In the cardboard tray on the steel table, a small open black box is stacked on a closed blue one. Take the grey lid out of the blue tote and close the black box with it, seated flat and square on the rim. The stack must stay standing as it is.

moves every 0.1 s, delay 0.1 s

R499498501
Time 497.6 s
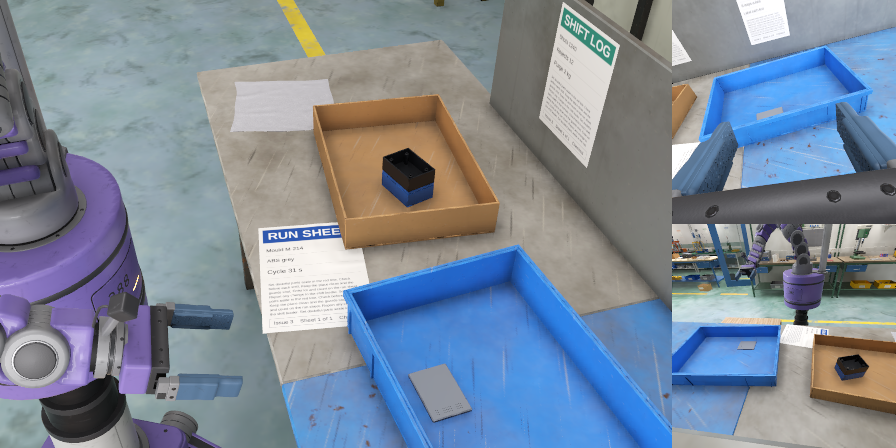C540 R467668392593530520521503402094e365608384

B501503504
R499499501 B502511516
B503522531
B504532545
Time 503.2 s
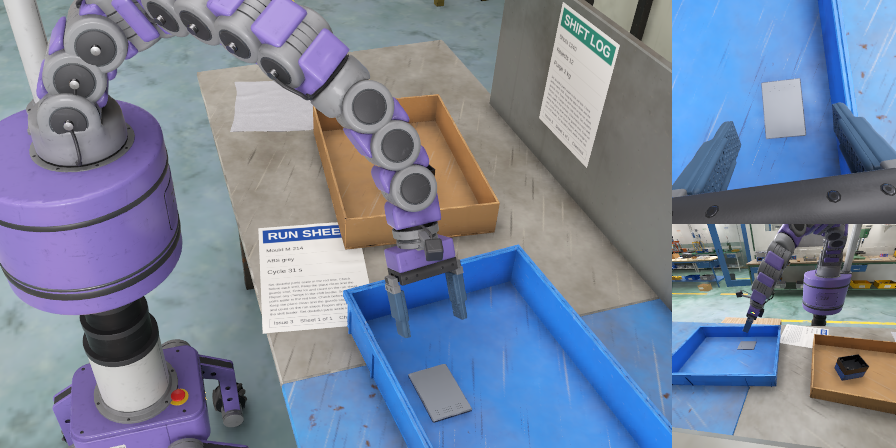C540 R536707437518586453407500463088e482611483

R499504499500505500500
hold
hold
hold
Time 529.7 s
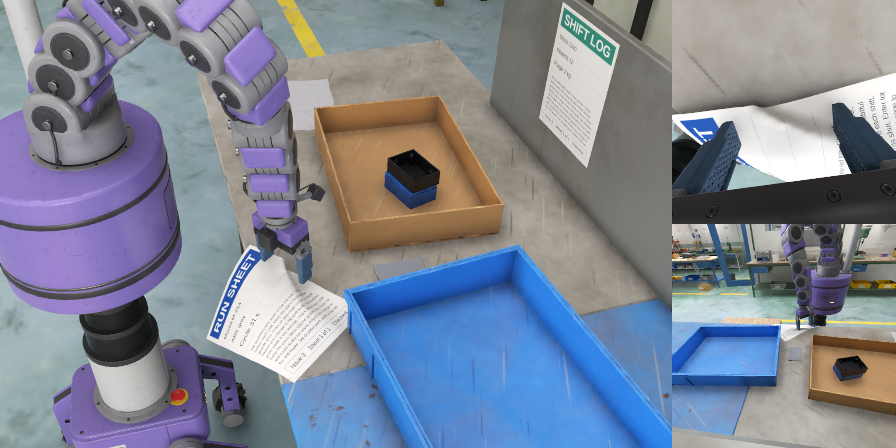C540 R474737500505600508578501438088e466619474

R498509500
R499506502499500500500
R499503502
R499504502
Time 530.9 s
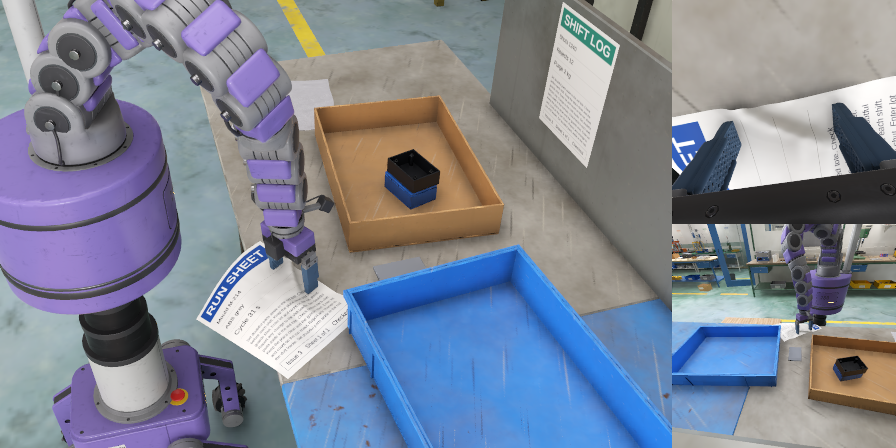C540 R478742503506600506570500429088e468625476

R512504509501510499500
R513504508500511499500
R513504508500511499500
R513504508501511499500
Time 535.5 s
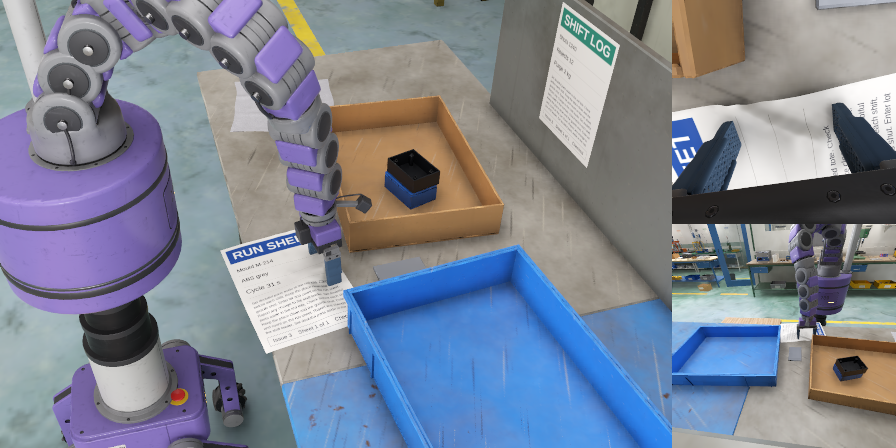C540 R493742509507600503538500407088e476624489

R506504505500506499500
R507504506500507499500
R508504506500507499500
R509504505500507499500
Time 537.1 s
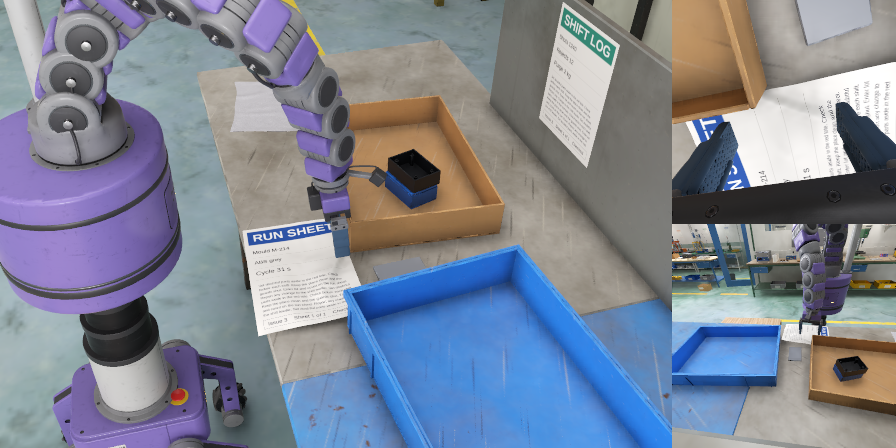C540 R499725515510599501515500401094e473613493

R511454522499512496500
R515464527498515495500e501471533
R518473531497517494500
R520480532497517494500
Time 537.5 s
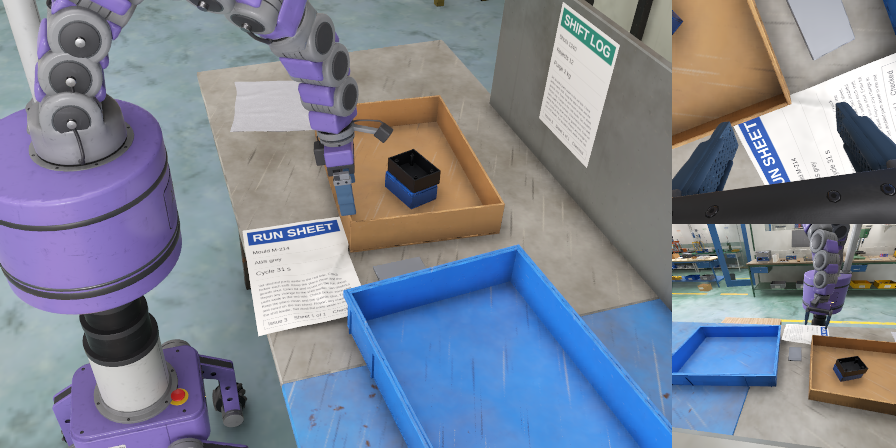C540 R505708524517599496496497400094e469599499

R520485532497517494500
R519489531497518494500
R518492531497518495500
R520493531497518495500
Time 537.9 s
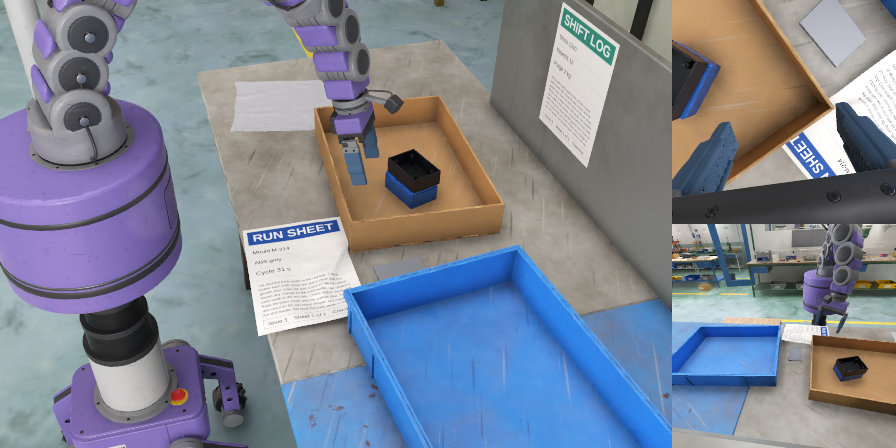C540 R514703538522597487469494405094e473595519

R519494531498518495500
R519496531498518496500
R518497531498518496500
R518498532498518496500
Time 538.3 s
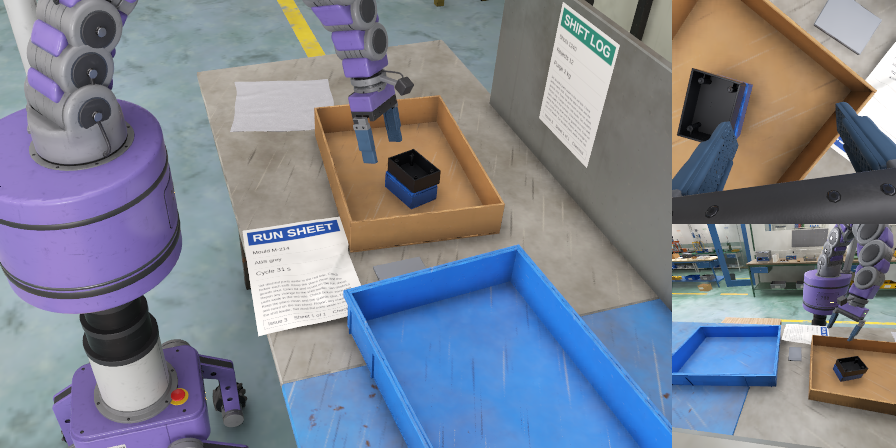C540 R523701552521595478444494417094e476597539

R518499531499518496500
R518500530500517496500
R516500528500517496500
R514500526500514496500
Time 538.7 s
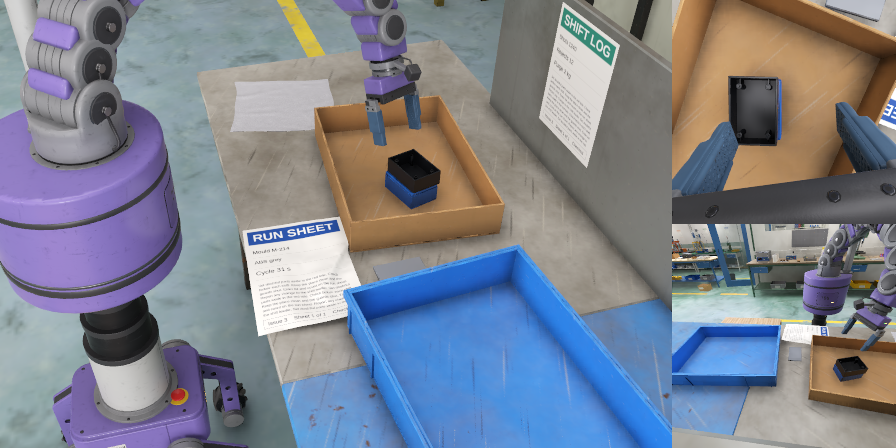C540 R531701565518594473424496435094e477603562

R511501521500511497500
R507501512501508498500
R504499507501504498500
R500500502500502499500
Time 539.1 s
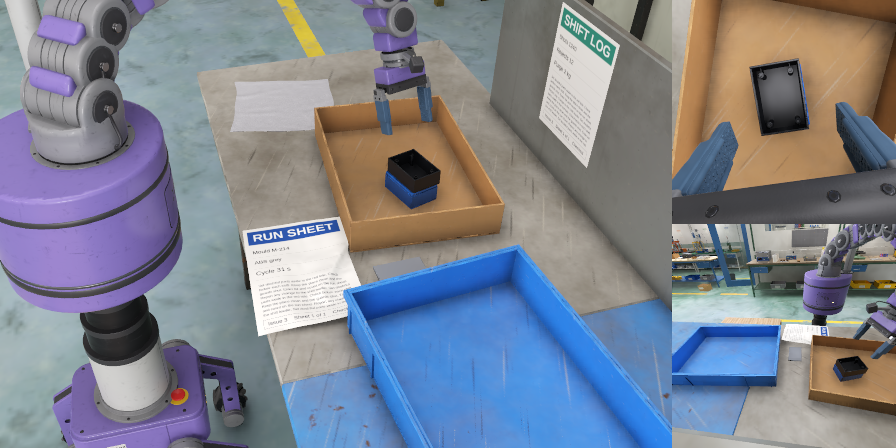C540 R536702574517594471414499448094e477611576

hold
hold
hold
hold
hold
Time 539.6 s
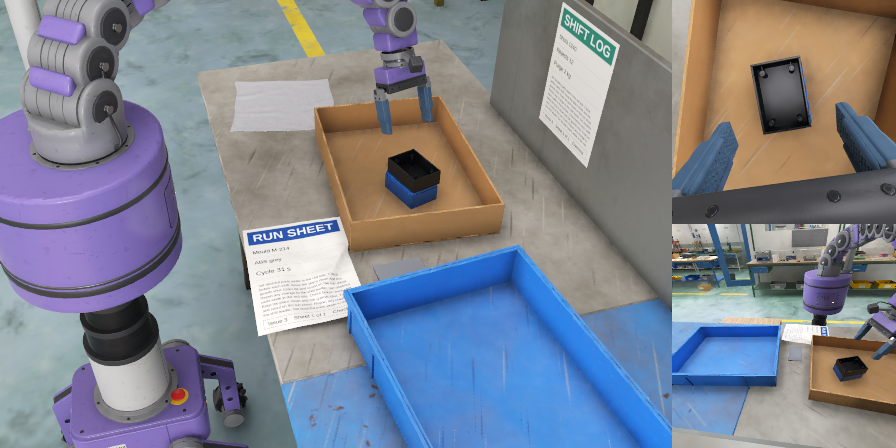C540 R536702575517594470414500449094e477612577

R500498497
R500498496
hold
R499498498
hold
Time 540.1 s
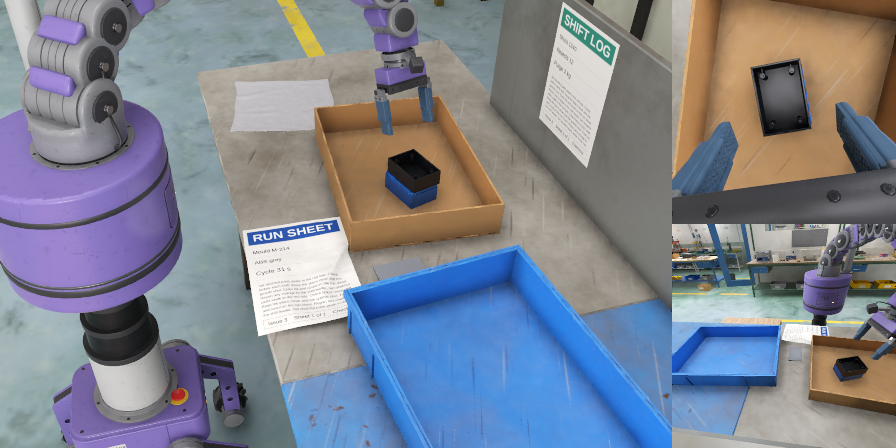C540 R537702574517594470414500449094e477611577

hold
R502503494
R504510490499500499500
R507520485
R508528484499500499500
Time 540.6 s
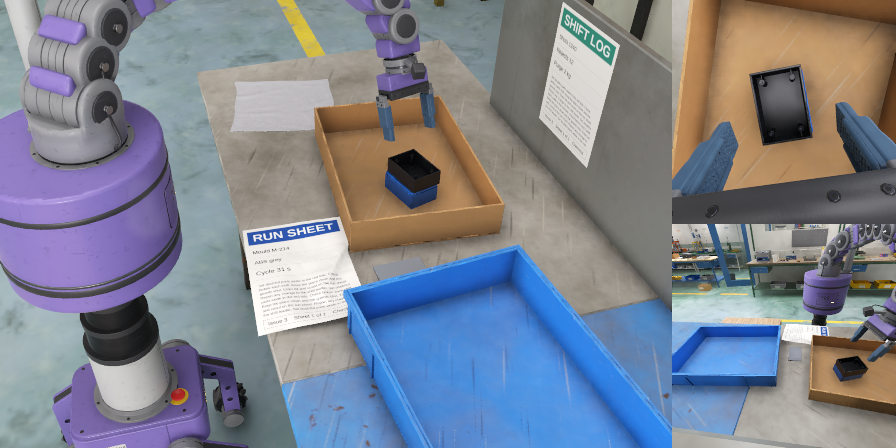C540 R538706571518594469414500449094e478614576

R508534486499500498500
R506536488
R504532491500499499500
R503529493
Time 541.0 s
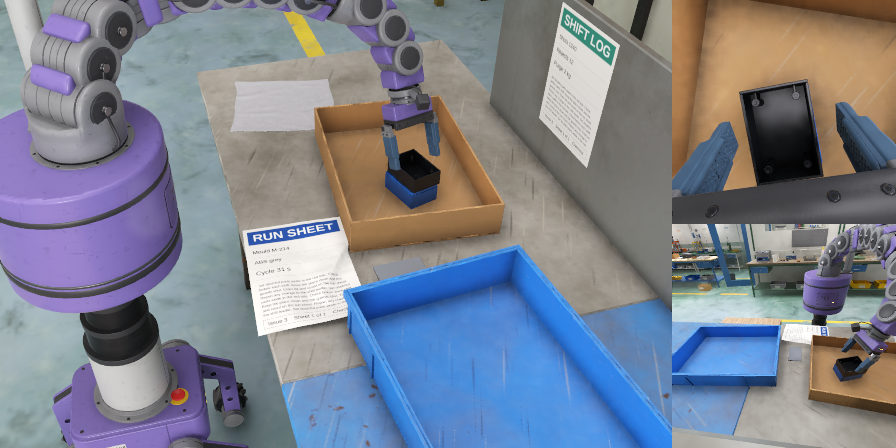C540 R541721566518593468414499449094e482625576

R503524496
R501519497
R500515497
R500511498
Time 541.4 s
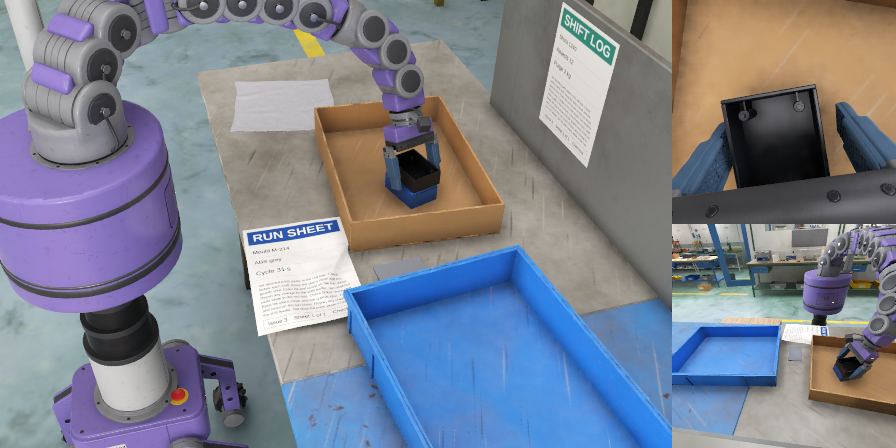C540 R542732564519593468414500449094e484635576

R500506499
R499502500
hold
hold
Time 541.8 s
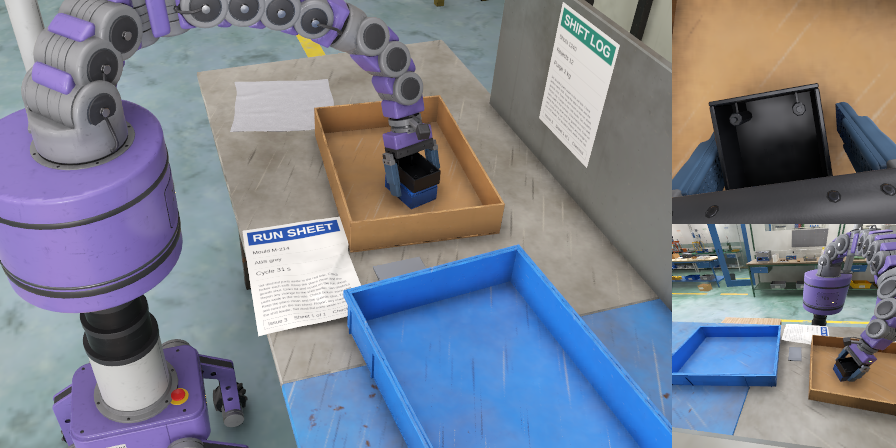C540 R542735564519593468414500449094e485638576

R500498499
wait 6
R500498499500500500471
hold
hold
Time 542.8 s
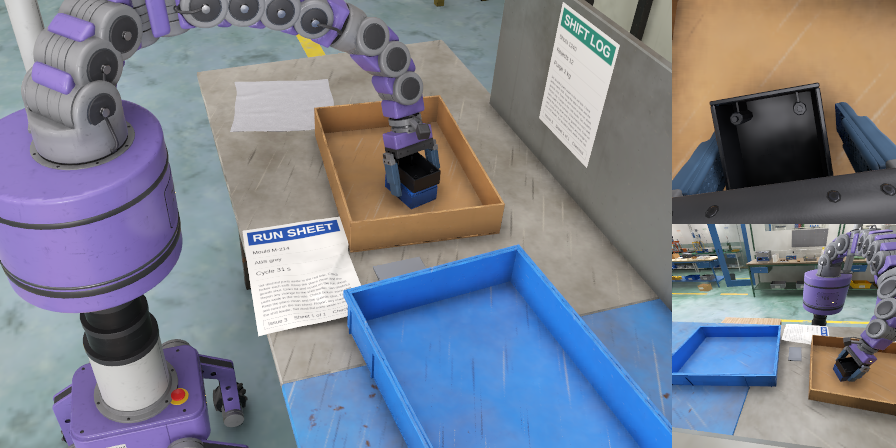C540 R542735564519593468414500449089e485638576

hold
hold
hold
R499498500
R498498501
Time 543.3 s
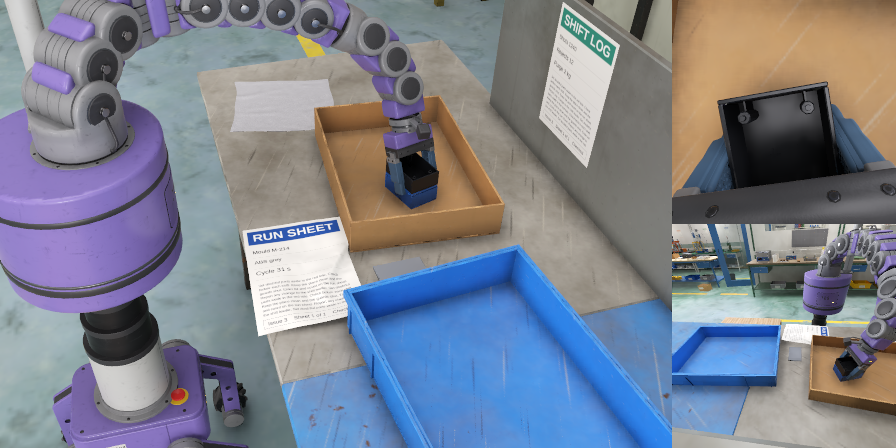C540 R542735564519593468414500449073e485638576

R497499502
R496499503
R497498504
R497498503
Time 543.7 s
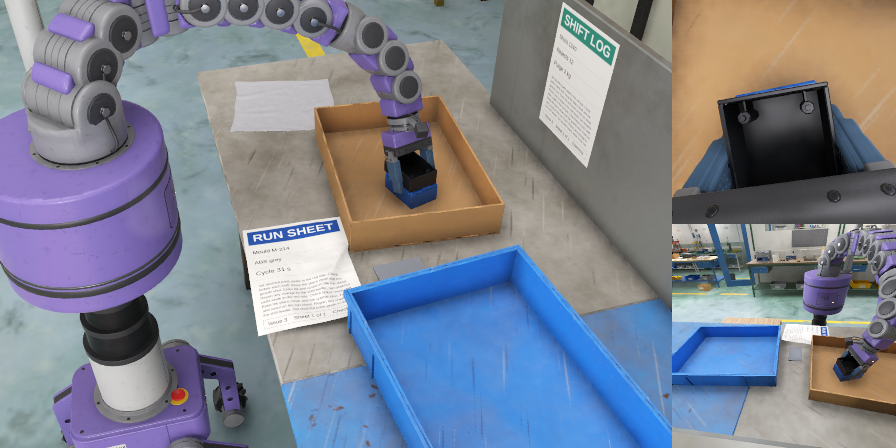C540 R541735566519593468414500449073e484638577

R498499501500500500521
hold
hold
R499498499
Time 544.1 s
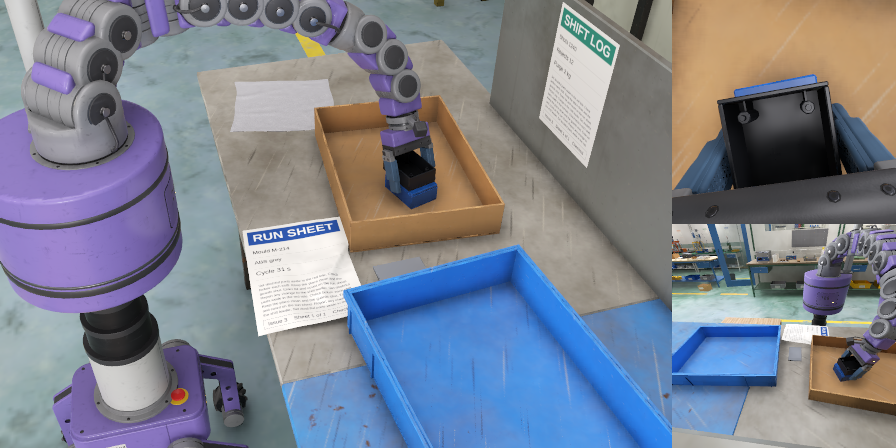C540 R541735567519593468414500449087e484638578

hold
hold
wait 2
R499495499
R499490499
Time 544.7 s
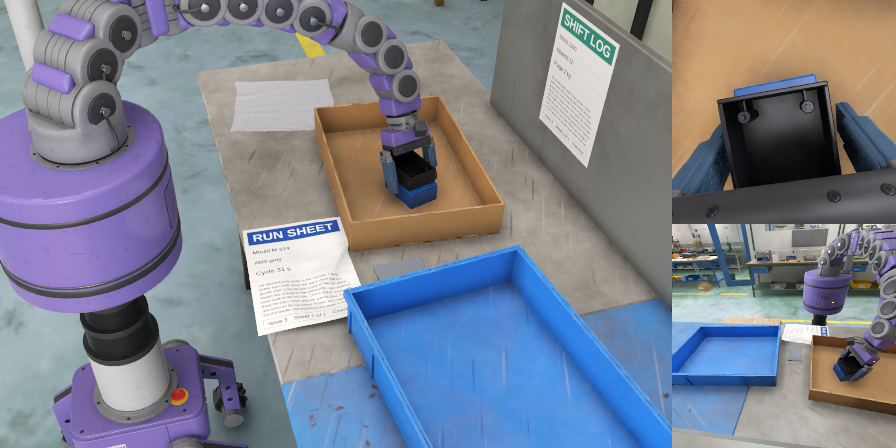C540 R541735567519593468414500449094e484638578

R499482499
R500473498
R499462496501497501500
R498454493502494503500
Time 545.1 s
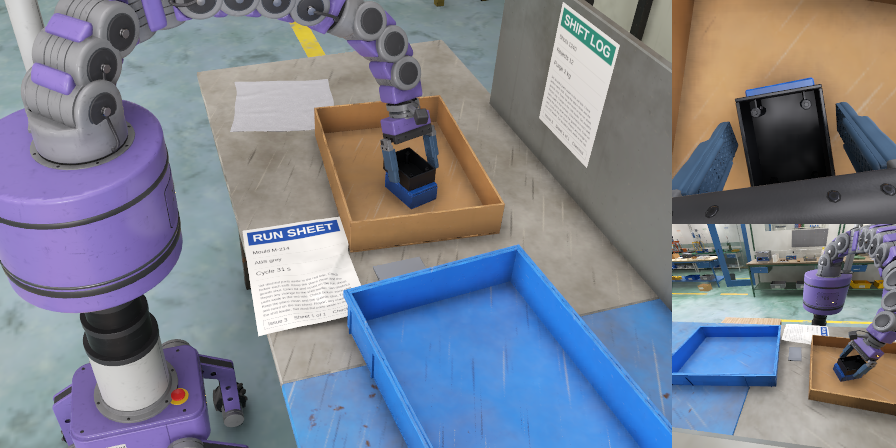C540 R541725567520593468415500448094e483632577

R496455490502489506500
R497461487503486507500
R496471485503484508500
R495479483503483509500
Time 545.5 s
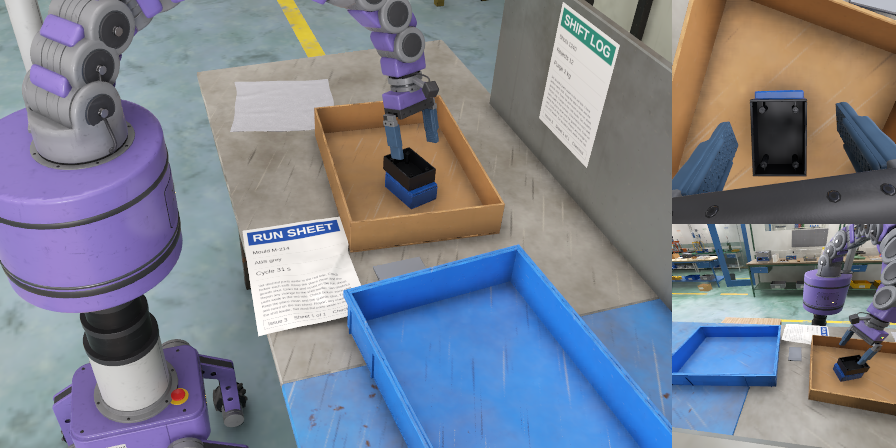C540 R540708563518595476426497433094e483613566

R496483482502483509500
R495487481502483509500
R494490481502483508500
R495491480501483508500
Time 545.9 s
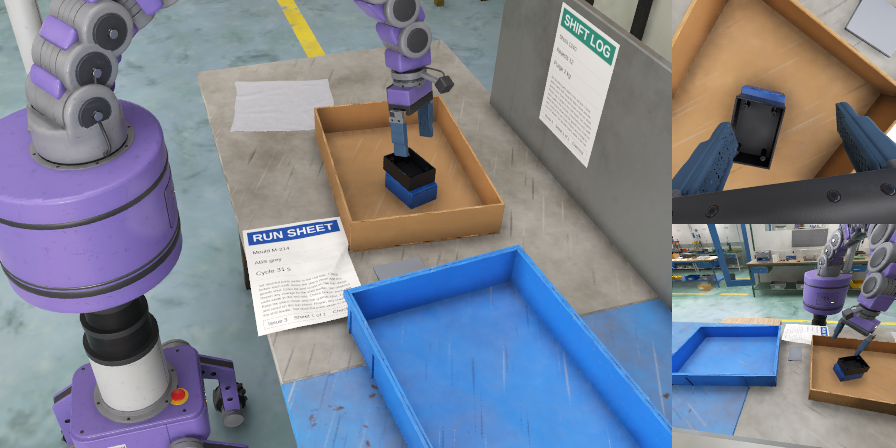C540 R538702556511598483446491416094e485604555

R495491479500483507500
R495492478500483507500
R494494476500483507500
R494496474499483507500
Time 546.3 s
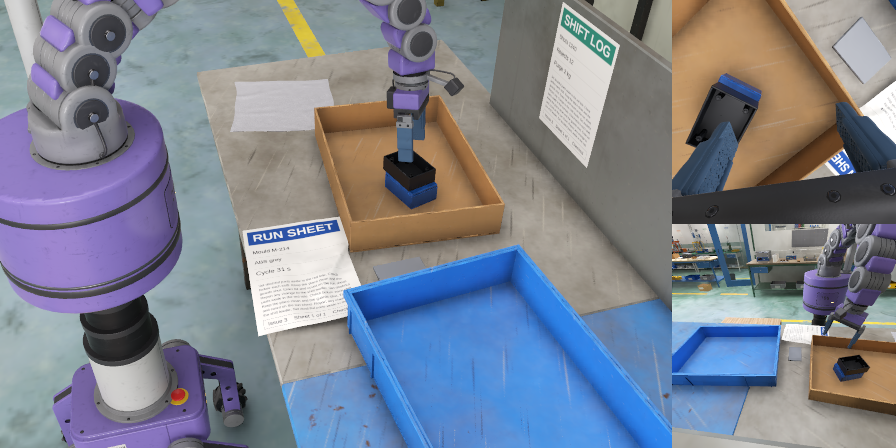C540 R536698547505599485471487405094e487600546

R494497471499483506500
R494498470499483505494
R493500467499482505500
R492502463499482504500
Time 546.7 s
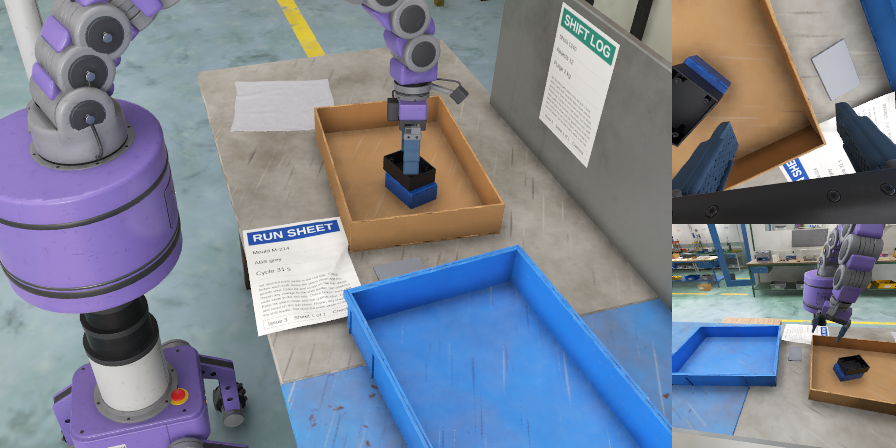C540 R534698535502599484498484401089e488598537

R492505458500482502500
R492507453501483500500
R492512453503487498500
R493517455505491497500
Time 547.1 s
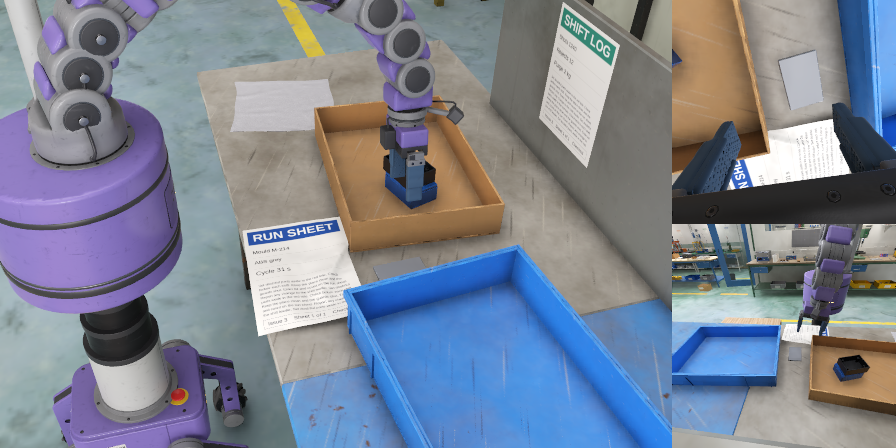C540 R530701516503599485525484404088e486597522

R495520464506495495500
R496520476505499495500
R497516487503501497500
R499510495502501498500
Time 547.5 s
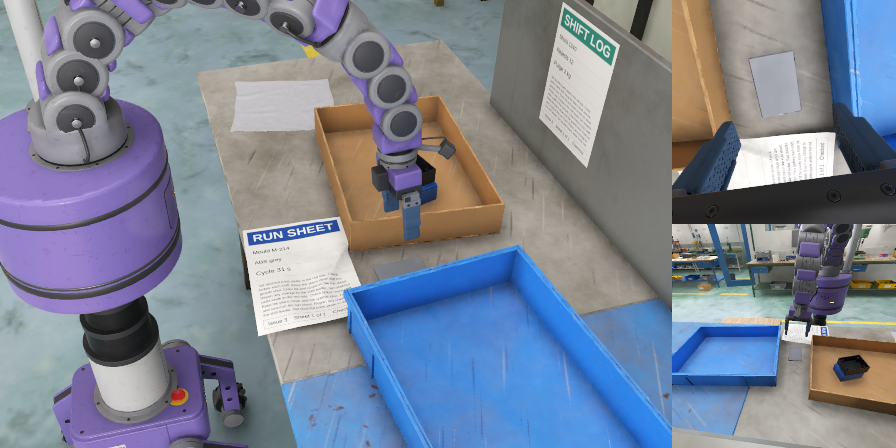C540 R528710502510599492530490405088e483602503

R498504500
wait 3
R499499500
hold
R498499501501500499500
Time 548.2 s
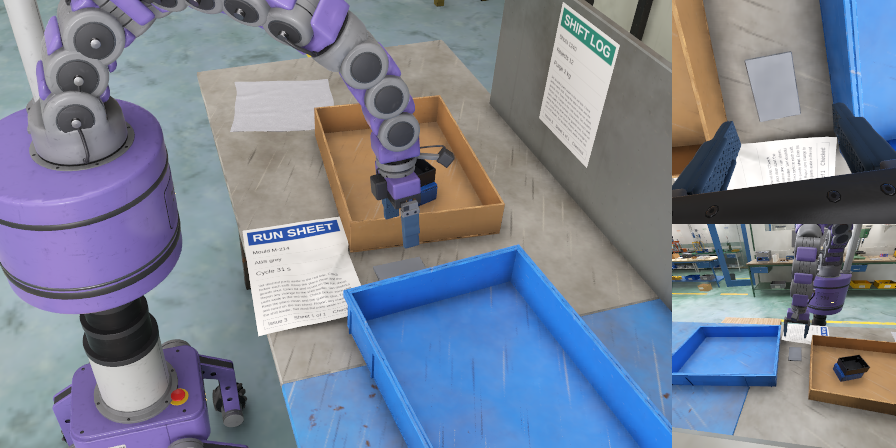C540 R528713502511599494529491405088e483604501

R498499501503500497500
R498500501507499494500
R498501502511499490500
R498501502513499487500
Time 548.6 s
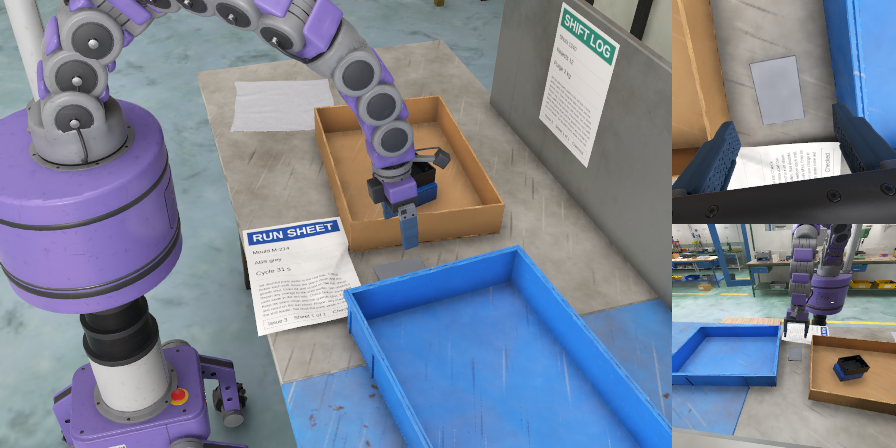C540 R528713502518598501529495404088e480605497

R498500502513500485500
R498500502511500485500
R500500501509500486500
R500500502507500487500
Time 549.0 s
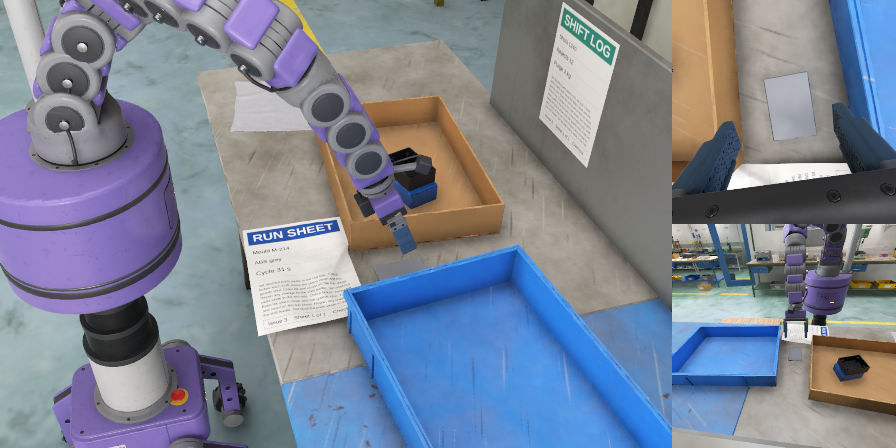C540 R528714503538591515529504405088e472608482

R498500502506501490500e509496499
R495504503505501490500e508503502
R494507502505501489500e504512501
R498510500504501486500e505520500
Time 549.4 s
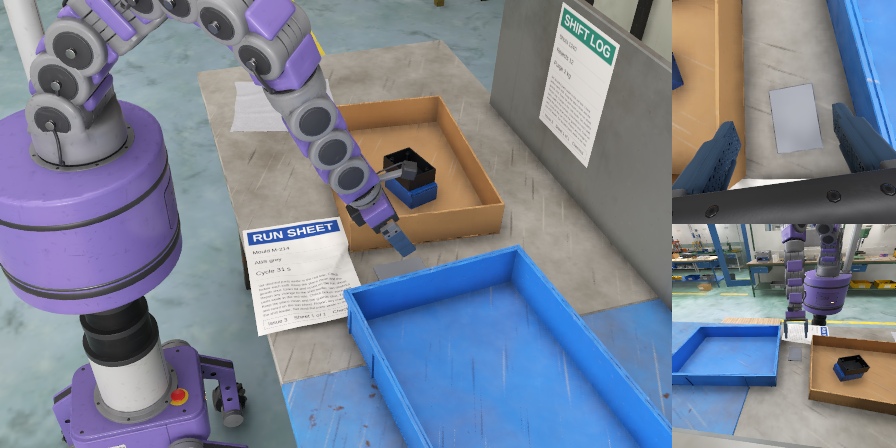C540 R528716503551584520529506404088e475607481

R497517500503501485500
R498526499501501485500
R498535499500501487500
R498536499500501491500
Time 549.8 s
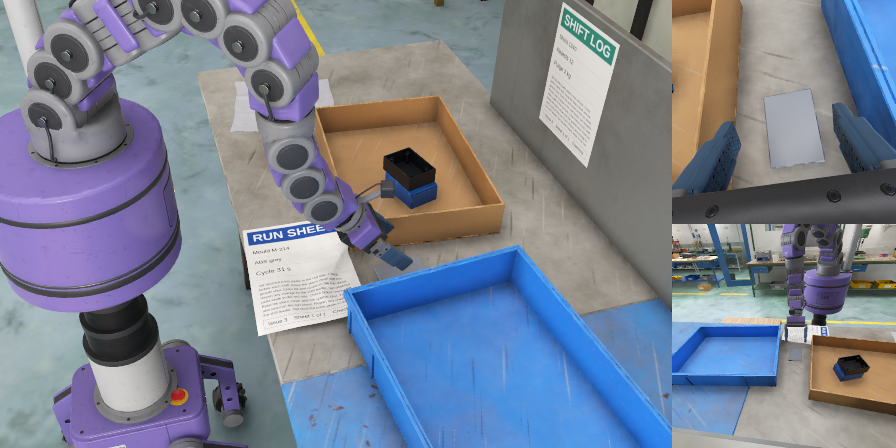C540 R527726502567571521528502404088e478620482

R498530500
R498521500499500498500
R499513500
R500507500500500499500
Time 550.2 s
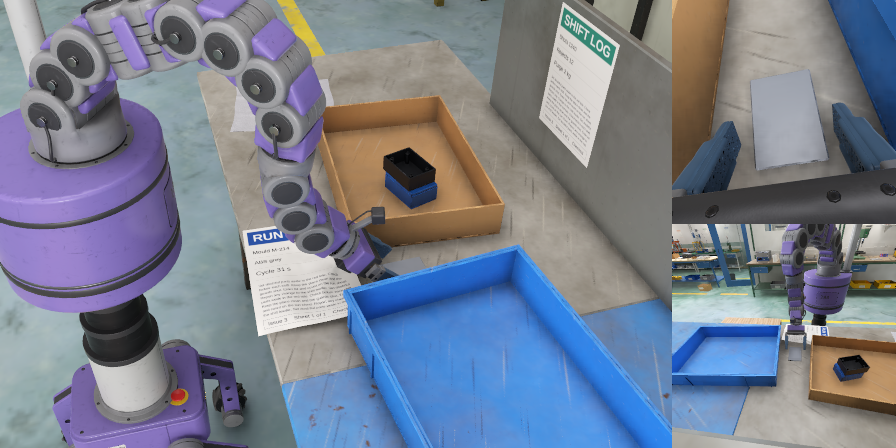C540 R527738502571568521528500404088e480636481

R499504500
hold
hold
R498501501500500501460
